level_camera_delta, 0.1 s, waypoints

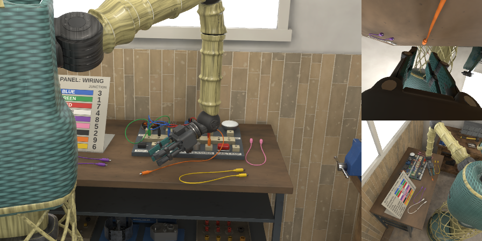R -72 711 1554, -80 41 -45, 49 0 -87, 32. Base. Camera 775, 1 35 94, 100 -2 0

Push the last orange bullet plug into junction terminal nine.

R498500500500500501500 B500500500
